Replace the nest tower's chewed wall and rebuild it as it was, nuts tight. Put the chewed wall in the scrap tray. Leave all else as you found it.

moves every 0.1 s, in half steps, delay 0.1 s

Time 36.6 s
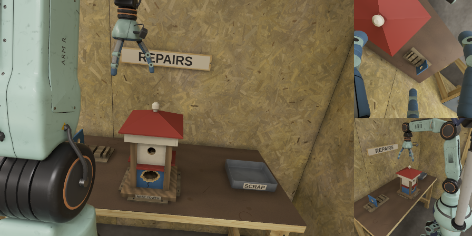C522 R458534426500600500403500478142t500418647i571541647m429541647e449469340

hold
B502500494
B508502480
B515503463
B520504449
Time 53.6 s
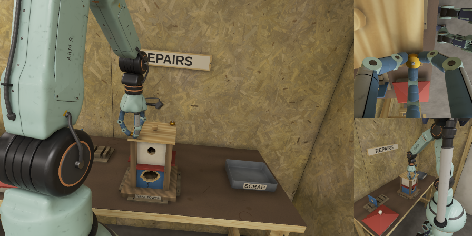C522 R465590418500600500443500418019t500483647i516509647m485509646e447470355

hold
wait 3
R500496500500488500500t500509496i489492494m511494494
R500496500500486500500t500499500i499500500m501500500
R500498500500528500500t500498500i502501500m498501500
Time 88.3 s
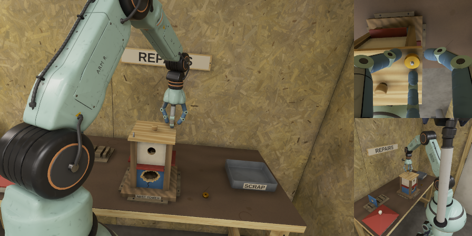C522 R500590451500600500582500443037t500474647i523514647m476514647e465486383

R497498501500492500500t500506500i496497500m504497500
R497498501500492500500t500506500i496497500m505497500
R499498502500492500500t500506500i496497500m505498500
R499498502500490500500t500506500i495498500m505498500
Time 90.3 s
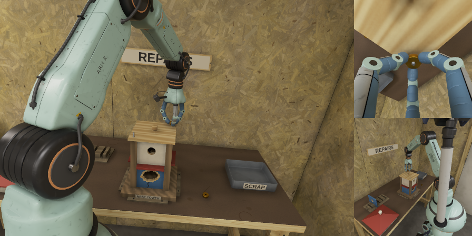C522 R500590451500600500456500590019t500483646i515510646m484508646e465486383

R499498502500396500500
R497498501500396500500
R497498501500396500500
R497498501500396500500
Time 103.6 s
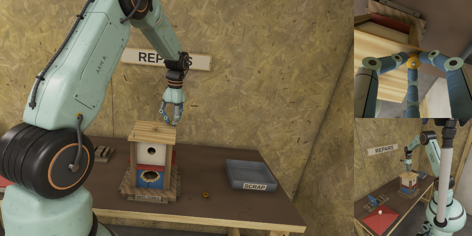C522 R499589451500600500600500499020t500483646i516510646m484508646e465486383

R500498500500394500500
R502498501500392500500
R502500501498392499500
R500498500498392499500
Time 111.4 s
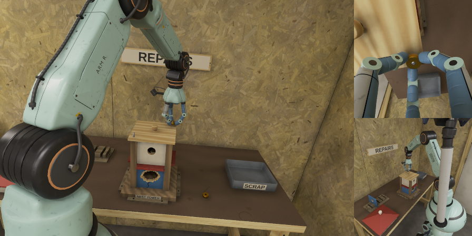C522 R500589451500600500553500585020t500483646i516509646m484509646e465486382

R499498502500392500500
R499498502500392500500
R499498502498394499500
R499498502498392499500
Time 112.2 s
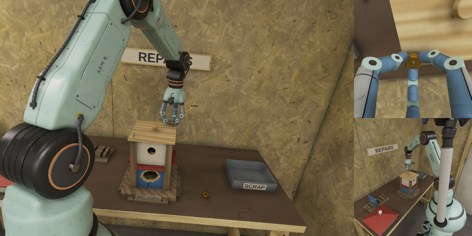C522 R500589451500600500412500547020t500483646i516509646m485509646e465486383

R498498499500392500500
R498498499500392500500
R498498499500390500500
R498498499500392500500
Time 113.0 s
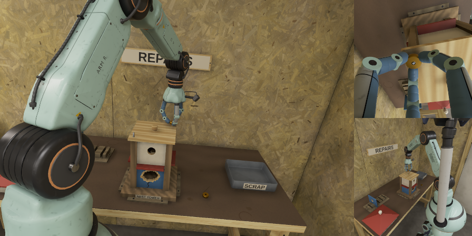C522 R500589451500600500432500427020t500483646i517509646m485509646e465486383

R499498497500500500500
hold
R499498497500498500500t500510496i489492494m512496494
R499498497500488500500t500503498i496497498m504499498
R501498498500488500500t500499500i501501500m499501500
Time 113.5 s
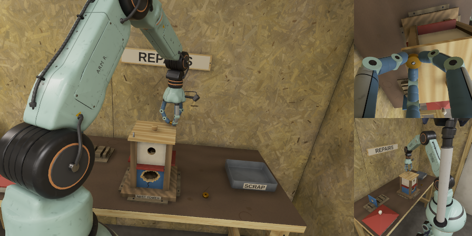C522 R499589451500600500436500423021t500482647i517509646m484509646e465485382

R500498500500530500500t500497500i503502500m497502500
R500500500500578500500t500496500i504502500m496502500
R500500500500600500500
R500500500500606500500t500497500i501501500m498501500
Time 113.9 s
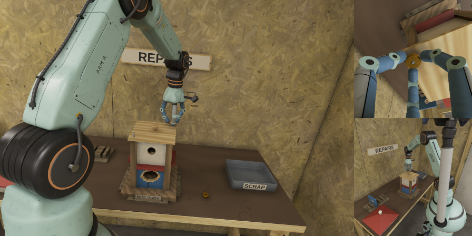C522 R500589451500600500408500461029t500478647i520511646m481511646e465486383

R500500500500606500500
R500500500500606500500i500501500m499501500
R500500500500606500500t500499500
R500500500500604500500m499501501
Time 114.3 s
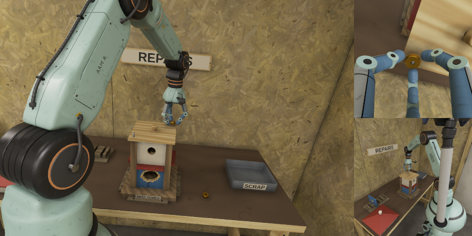C522 R500589451500600499408501540032t500476647i520512646m480512646e465486383

R500500500501604498500
R500500500501606498500
R500500500502604501500
R500500500502606501500
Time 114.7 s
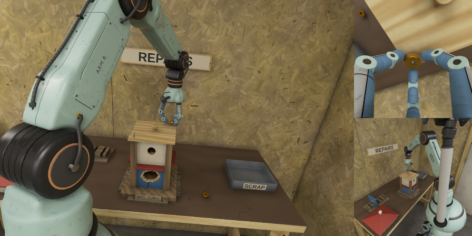C522 R499589451500600500464500593033t500476647i520512646m479513647e465486383

R500500500500606500500
R500500500500604500500
R500500500502604501500
R500500500502604501500
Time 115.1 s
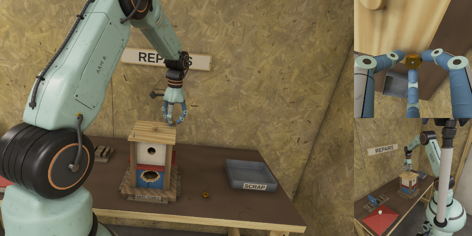C522 R499589451500600500542500591033t500475647i520512646m479513647e465486383

R500500500500606500500
R500500500500606500500
R500500500500604500500
R500500500500604500500
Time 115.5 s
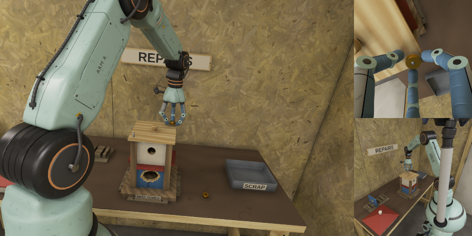C522 R499589451500600499594500533033t500475647i520512646m479513647e465486383

R500500500501606498500
R500500500503604499500
R500500500502604501500
R500500500500596500500
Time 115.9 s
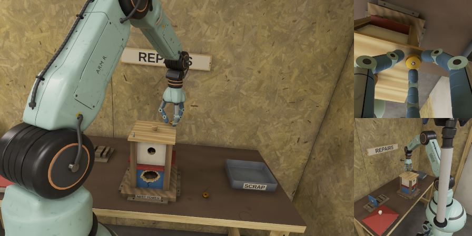C522 R499589451500600500590500455033t500475647i520512646m479513647e465485382

R500500500500562500500
R500500500500522500500
hold
hold
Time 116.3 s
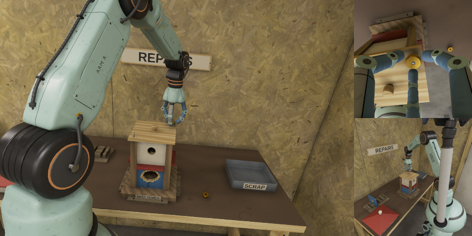C522 R500589451500600500574500432033t500475647i520512646m479513647e465486383

R500500500500526500500t500505500i497498501m505497500
R500500500500552500500
R500500500500548500500t500505500i496497500m505497500
R500500500500526500500t500505500i495497500m505497500
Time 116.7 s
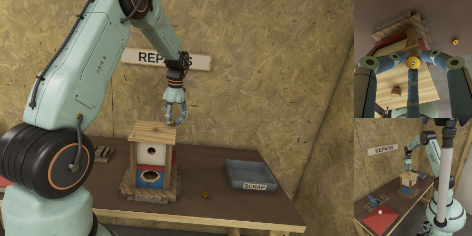C522 R500589451500600500553500415025t500480647i518510647m483510647e465486383

R500500500500472500500t500501500i495497500m501499500
R500500500500418500500t500503498i496498497m505497497
R500502500500396500500t500508496i490493494m512494494
R500502500500394500500t500514493i485490490m518491490
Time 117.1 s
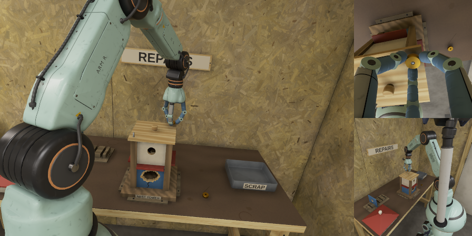C522 R500589451500600500585500447022t500481647i516510647m483509647e465486383

R500500500500392500500i484489491m518491490
R500498500500392500500
R500498500500392500500
R500498500498394499500
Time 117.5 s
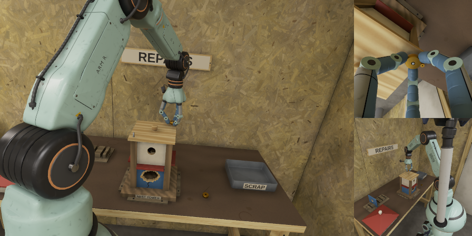C522 R500589451500600500597500526020t500482646i516509646m485509646e465485382

R499498502498394499500
R499498502500392500500
R500498500500392500500
R498498499500392500500
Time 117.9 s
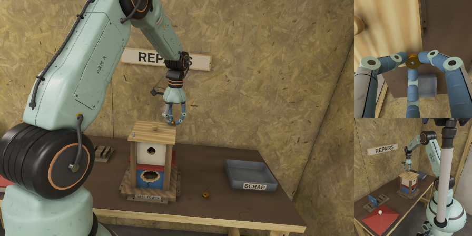C522 R500589451500600500547500588020t500482646i516509646m485509646e465485382

R498498499497394501500
R500498500497392501500
R500498500500392500500
R498498499500394500500
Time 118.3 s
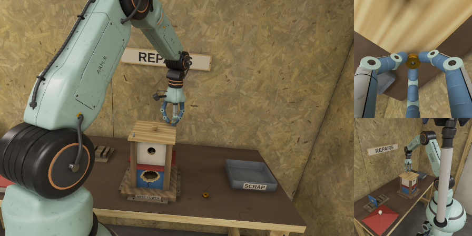C522 R500589451500600500468500595020t500482646i516509646m485509646e465486383

R498498499500394500500
R500498500500394500500
R500498500498392499500
R498498499498394499500
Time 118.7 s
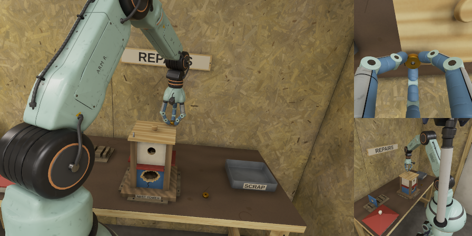C522 R500589451500600499409501542020t500482646i516509646m485509646e465486383

R498498499500394500500
R500498500500396500500
R500500500500414500500
R500500500500440500500i484492491m515490491
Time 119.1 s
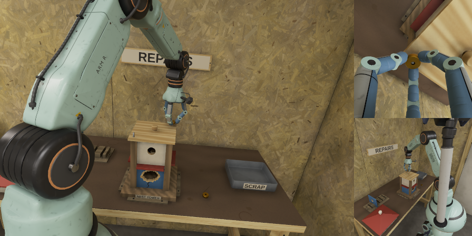C522 R499589451500600500405500470020t500482646i516508646m485509646e465486383

R500498500500468500500
R500494500
hold
R500498500500500500500
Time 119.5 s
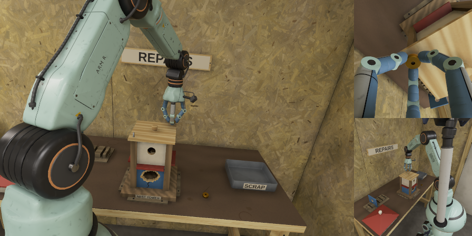C522 R499588451500600500410500456020t500482646i516508646m485509646e465485382

hold
hold
R500480500
R505462498500502500500
R532462494500514500500
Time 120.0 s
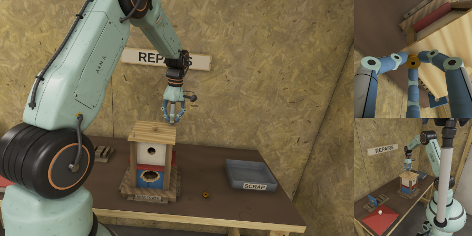C522 R500584451500600500410500457020t500482646i516508646m485509646e464484381

R565476491500530500500
R590500490500550500500i483492491m514489492
R600524489500566500500
R596548489500572500500
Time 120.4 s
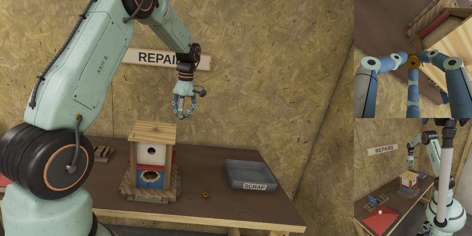C522 R518583449500600500400500491020t500482646i516509646m485509646e473488382

R584566489501572498500
R570584491501574498500
R555596494501574498500
R543604495501574498500
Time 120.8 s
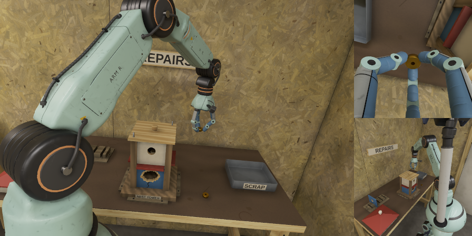C522 R532598447500600500408500540020t500482646i516509646m484508646e484499388

R531606496500572500500
R522610496500574500500
R516610499501574498500i484491491m516491491
R510610498501574498500
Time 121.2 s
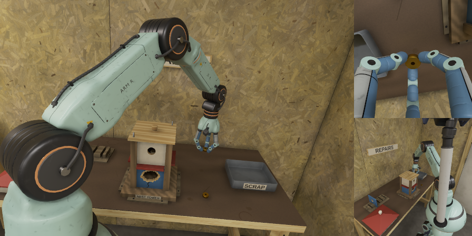C522 R539622446500600499444501583020t500482646i516509646m484508646e492512394

R507606499501570498500
R504594500503556499500
R502580501503540499500
R500554500500520500500
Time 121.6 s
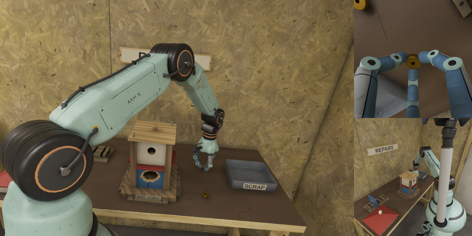C522 R540645446500600500487500599020t500482646i516509646m485509646e497526399

R500534500
R500522500
R500520500
R500510500
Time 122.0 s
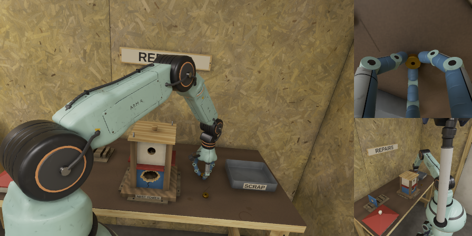C522 R540653446500600499493501600020t500482646i516509646m485509646e498530400

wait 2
R500502500
Rt500510496i488493494m511492494
Rt500503499i496498498m504497498
Rt500499500i501501500m499501500
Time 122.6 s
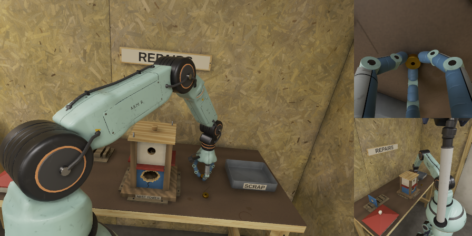C522 R540653446500600500493500600020t500482646i516509646m485509646e498530400

Rt500497500i502502500m497502500
Rt500495500i504502500m496502500
Rt500493500i505503500m494503500
Ri506503500m493504500
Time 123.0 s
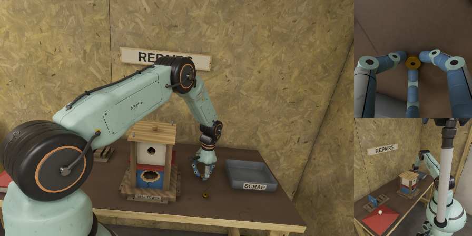C522 R540653446500600500493500600028t500478646i519511646m482511646e498531400

Rt500496500i505503500m494503500
R500498500t500499500m495502500
R500478500i500501500m498501500
R500452500t500506498i492496498m508496498
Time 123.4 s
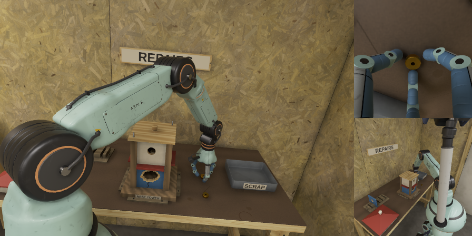C522 R540653446500600499493501600040t500473646i524514646m475514646e497529400

R498420499500506500500t500511497i486492495m515492495
R496396498500512500500t500501500i499499500m501500500
R492382498500518500500t500496502i505503502m496502502
R486376497500522500500t500494502m493504503
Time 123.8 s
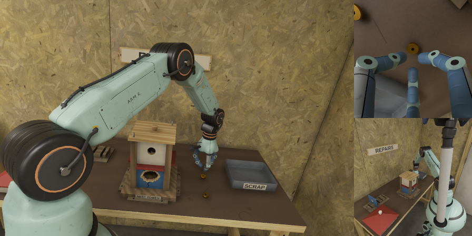C522 R540633446500600500499500600025t500479645i517510644m482510644e493514395

R478378495500522500500
R470380493500522500500
R459386492499522502500
R448390491499522502500
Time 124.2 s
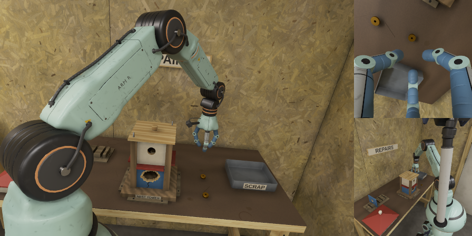C522 R534607445501600501516499599035t500474646i522513646m478513646e483497387

R434400489499522502500
R418408485499522502500
R406426481500522500500
R396444480500522500500
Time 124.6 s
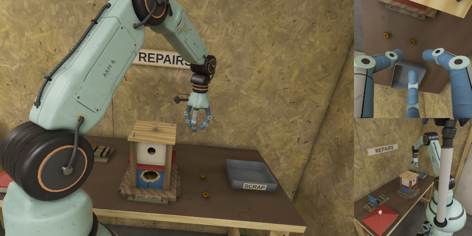C522 R519585442501600501532499595035t500474646i522513646m478513646e470483377

R385460479499522502500
R381478477499520502500
R388502478499518502500
R402522481499516502500
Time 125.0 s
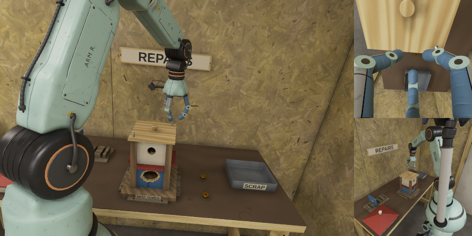C522 R494578437501600501547498588035t500474646i522513646m478513646e456475367

R436536489499510502500
R471544496
R494544499
R500538500499500502500
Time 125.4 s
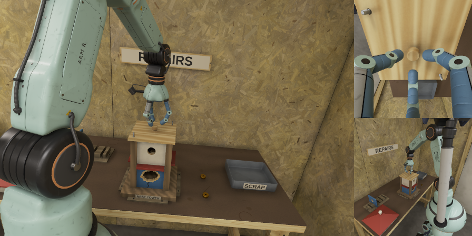C522 R482586434501600500552499585036t500474646i522513646m478513646e454475368

R502522501
R500506500
hold
hold
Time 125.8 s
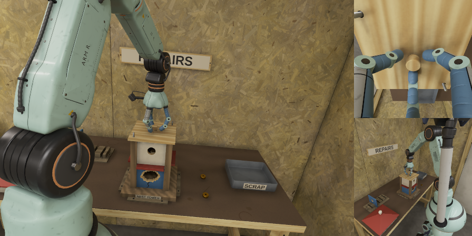C522 R482590434501600500553500585036t500474646i522513646m478513646e455476369

R502498501
R502496501
R500498500502500501500
hold
hold
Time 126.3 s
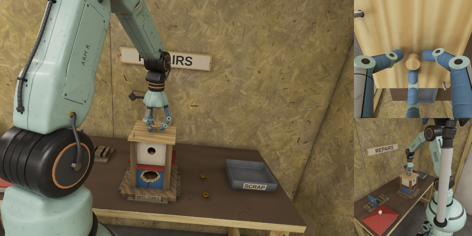C522 R482589434500600501553499585036t500474646i522513646m478513646e455476369

hold
Rt500505500i497498500m504498500
hold
Rt500505500i496498500m504498500
Rt500505500i496498500m504497500
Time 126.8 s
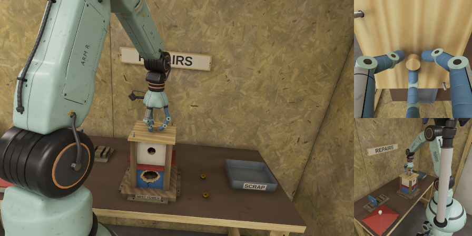C522 R482589434500600501552499585029t500479646i520512646m481511646e455476369

Rt500505500i496498500m504497500
Rt500505500i496498500m504497500
Rt500499500i496497500m504498500
Rt500504498i496497498m505498498
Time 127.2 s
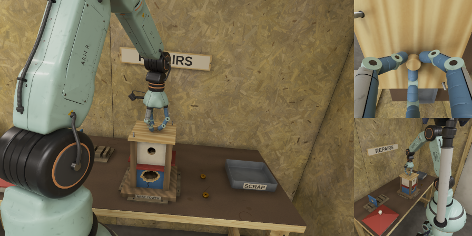C522 R482589434500600501552499585021t500482647i516510647m484509647e455476369

Rt500510495i489493493m512493493
R500500500t500516492i482489489m518489488
R500488500t500516492i481489488m519489488
R500470500
R500452500
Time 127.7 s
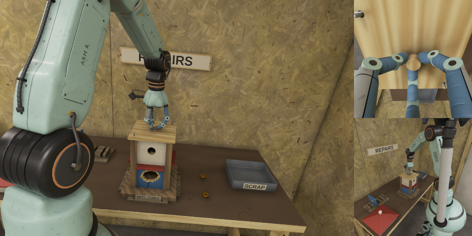C522 R482587434500600501553499585018t500484646i515509646m486508646e455475368

R497440501
R480432499
R451428495
R421436491
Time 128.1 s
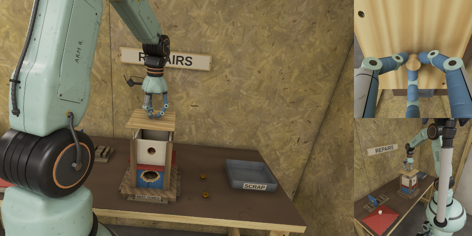C522 R477572434500600501553499585018t500484646i515509646m486508646e451471360

R398456488
R389480488
R384500490499500502500
R388526490
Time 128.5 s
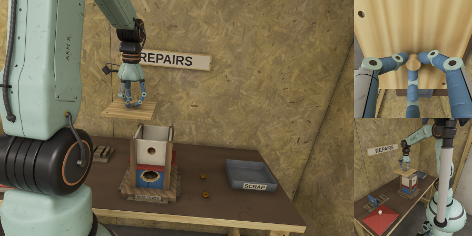C522 R454567431501600501552499585018t500484646i515509646m486508646e445469352

R395548489
R408568491
R420586493
R433600495
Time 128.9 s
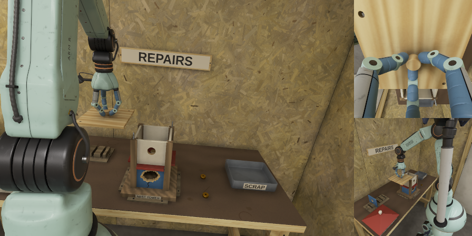C522 R431583429501600500552499585018t500484646i515509646m486508646e442470357

R448608496
R459614497499500502500
R468614497
R475618496
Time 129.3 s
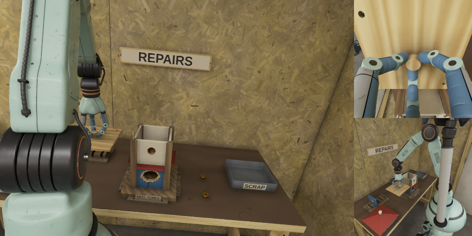C522 R423605428501600500552500585018t500484646i515509646m486508646e437477373

R483620498
R487622498
R491620500
R496610500
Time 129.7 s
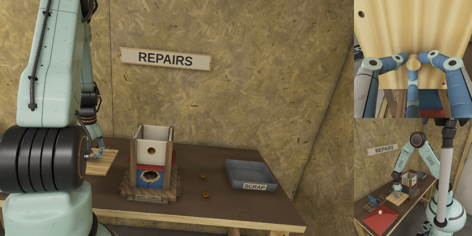C522 R420631428500600500553500585018t500484646i515509646m486508646e432490391

R498594499
R499572497
R501544498
R501528498
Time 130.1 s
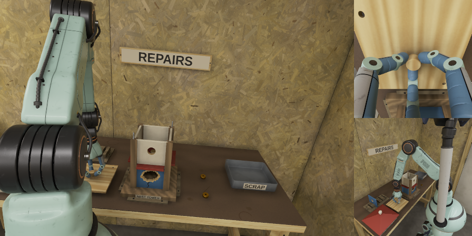C522 R420647428500600500552500585018t500484646i515509646m486508646e429502402

R500520500
R500514500
hold
hold
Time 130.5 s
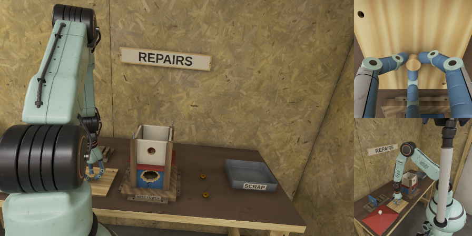C522 R420650428500600500553500585018t500483646i516509646m485508646e429504403

hold
Rt500508496i491494495m509494495
Rt500499500i499500500m501500500
Rt500498500i502501500m498501500
Rt500496500i503502500m497502500
Rt500494500i505503500m495503500
Rt500494500i506503500m495503500
Ri503501500
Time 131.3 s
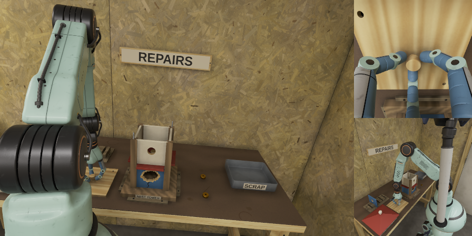C522 R420650428500600500553500585028t500478646i520512646m481511646e429504403

hold
R500488500i500500501
R500466500
R502436501500498500500
